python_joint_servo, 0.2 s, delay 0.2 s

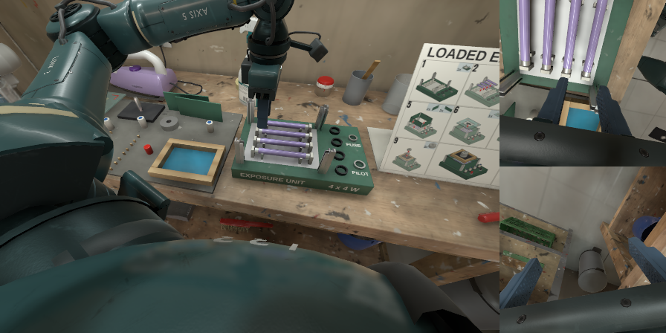R joints 101 92 -80 131 -77 106 -110, 289 -366 162, 1 -1 -100, 49 87 0, 110. L joints 97 56 -81 114 -80 102 -7, 405 234 161, 0 0 -100, -91 -41 0, 37. Torso joints 382. Base. Head 36 50. Camera 91 45 426, 52 38 -77, 59 -81 0
right.servo_j([1.764, 1.602, -1.395, 2.289, -1.340, 1.849, -1.916])
right.gripper.move(0.110)
left.servo_j([1.701, 0.980, -1.421, 1.985, -1.397, 1.772, -0.120])
left.gripper.move(0.037)
torso.move(0.382)
base.move(0.000, 0.000, 0.000)
head.move(0.628, 0.874)

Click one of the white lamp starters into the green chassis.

right.servo_j([1.765, 1.602, -1.394, 2.289, -1.339, 1.851, -1.916])
left.servo_j([1.643, 1.313, -1.396, 2.076, -1.435, 1.773, -0.425])
left.gripper.move(0.038)
head.move(0.625, 0.874)
